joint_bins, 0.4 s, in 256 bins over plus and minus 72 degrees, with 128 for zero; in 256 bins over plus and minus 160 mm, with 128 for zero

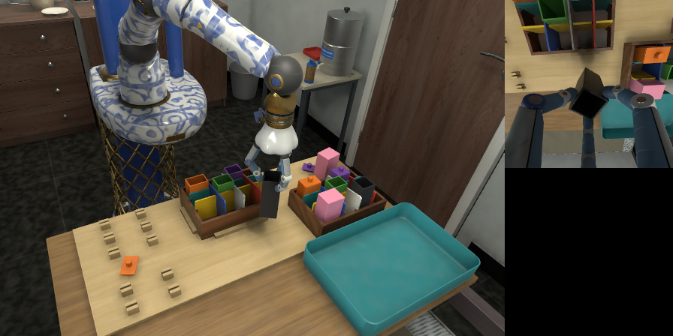R joints 8 49 39 74 -31 67 -23, 606 139 216, 1 0 -100, 56 83 1, 44, tips 0 -28 146, 27 15 146, -28 15 146. Torso joints 585. Base. Camera 1154 -259 758, -67 42 -61, 49 87 6

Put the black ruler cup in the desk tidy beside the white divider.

129 108 122 153 140 118 184 52 128 128 128 128 128 128 128 128 128 128 128 128 128
